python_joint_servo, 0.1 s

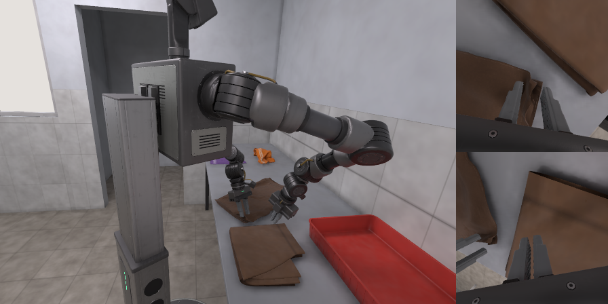R joints 74 36 -125 108 -31 -16 -32, 388 -180 86, -1 34 -94, 3 -94 -34, 6. L joints 54 13 -104 94 -43 -29 65, 361 -27 48, 1 -40 -92, -100 -3 0, 27. Torso joints 918. Base. Camera -292 -658 638, 61 73 -30, 77 -63 4
right.servo_j([1.287, 0.637, -2.180, 1.889, -0.543, -0.275, -0.555])
right.gripper.move(0.006)
left.servo_j([0.945, 0.230, -1.807, 1.642, -0.747, -0.510, 1.136])
left.gripper.move(0.027)
torso.move(0.918)
base.move(0.000, 0.000, 0.000)

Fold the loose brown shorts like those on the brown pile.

right.gripper.move(0.008)
left.servo_j([0.925, 0.213, -1.813, 1.598, -0.722, -0.504, 1.106])
